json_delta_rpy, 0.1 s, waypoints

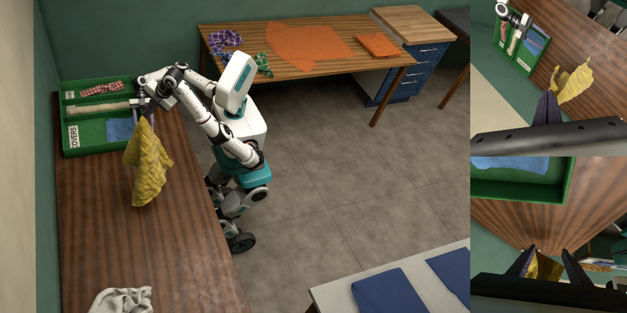R 487 -166 182, 8 82 -57, -100 10 0, 68. L 513 82 518, 37 -28 -89, -61 65 -46, 1. Base. Camera 690 1252 1606, -32 -59 -74, -93 34 12

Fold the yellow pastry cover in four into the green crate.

{"right": {"position": {"x": 0.2, "y": -0.2, "z": -2.2}, "rotation": {"roll": -0.6, "pitch": -0.4, "yaw": 0.1}}, "left": {"position": {"x": -1.6, "y": 0.3, "z": -1.1}, "rotation": {"roll": 1.6, "pitch": 1.4, "yaw": 0.3}, "grip": 0.00}}
